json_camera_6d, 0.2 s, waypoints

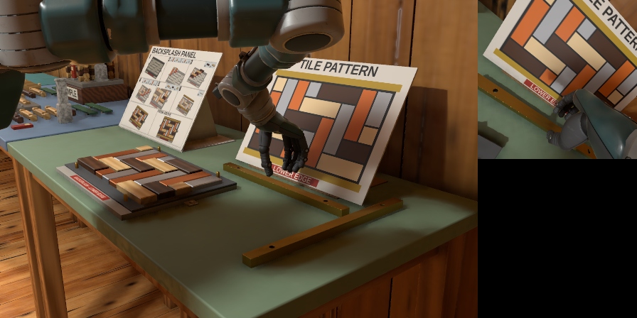R 86 19 1075, 3 95 30, 79 -20 57, 34, tips 15 22 125, 21 72 126, 4 71 125, -12 72 122, -28 74 109. Base. Camera 1232, -2 -96 -29
{"arm": {"position": [0.086, 0.019, 1.075], "rotation": [-0.608, -0.220, 0.763, 0.793, -0.203, 0.574], "gripper": 0.034, "thumb": [0.015, 0.022, 0.125], "index": [0.021, 0.072, 0.126], "middle": [0.004, 0.071, 0.125], "ring": [-0.012, 0.072, 0.122], "little": [-0.028, 0.074, 0.109]}, "base": [0.000, 0.000, 0.000]}

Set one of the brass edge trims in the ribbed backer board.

{"arm": {"position": [0.086, 0.041, 1.084], "rotation": [-0.609, -0.220, 0.762, 0.793, -0.203, 0.574], "gripper": 0.034, "thumb": [0.015, 0.022, 0.125], "index": [0.021, 0.071, 0.125], "middle": [0.004, 0.072, 0.125], "ring": [-0.012, 0.072, 0.122], "little": [-0.027, 0.074, 0.109]}, "base": [0.001, 0.000, 0.000]}
